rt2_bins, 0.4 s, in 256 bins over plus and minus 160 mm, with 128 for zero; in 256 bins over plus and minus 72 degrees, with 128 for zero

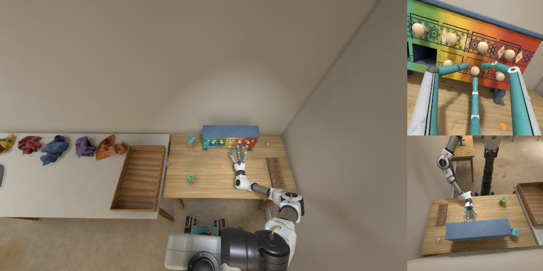R 682 -222 924, 100 5 0, 5 -96 -26, 34, tips 0 -24 199, 20 11 199, -20 12 199. Base. Camera 45 -4 2039, 54 5 -84, 8 -100 0

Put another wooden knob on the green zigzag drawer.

0 109 127 129 128 128 128 205 128 128 128 128 128 128 128 128 128 128 128 128
